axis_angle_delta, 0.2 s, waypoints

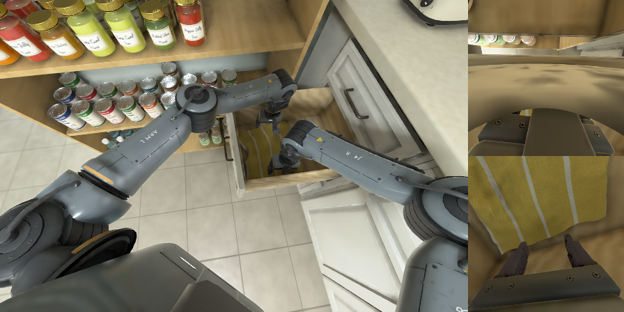R 471 -43 517, -9 -6 -99, 54 -84 0, 72. L 651 116 518, 14 7 -99, 50 -87 1, 72. Base. Head 31 69. Camera 208 29 1185, 31 19 -93, 52 -85 0

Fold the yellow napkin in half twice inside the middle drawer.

right position: 0.1 0.0 0.0; rotation: 0.13 -0.21 -0.97 1.0
left position: 0.0 0.1 -0.1; rotation: 0.01 -0.01 1.00 0.5
base: 0.0 0.0 0.0
